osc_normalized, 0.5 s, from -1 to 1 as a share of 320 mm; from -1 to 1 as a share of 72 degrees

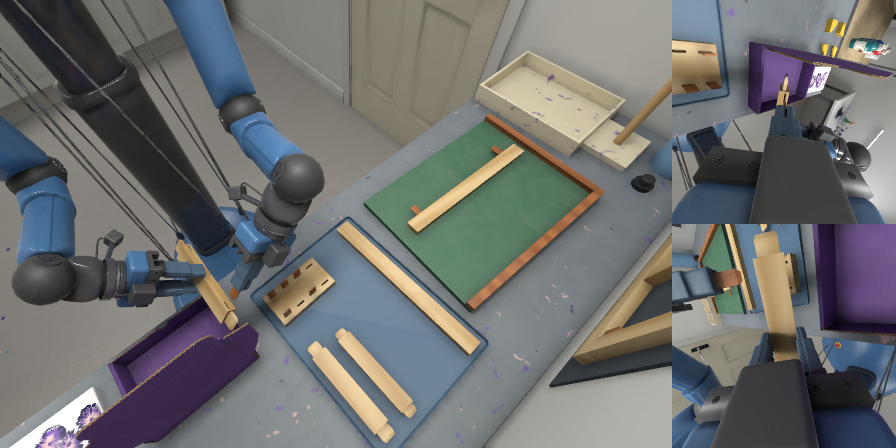R 405 -86 154, 26 69 -68, 0 -70 -71, 35. L 496 -17 203, 0 -71 -71, -1 -71 71, 2. Base. Camera 788 -16 776, -40 30 -86, 65 76 -4

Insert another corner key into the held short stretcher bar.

[0.000, 0.000, 0.000, 0.000, 0.000, 0.000, 0.46, 0.002, -0.018, -0.014, 0.000, 0.000, 0.000, 1.00, 0.000, 0.000, 0.000]
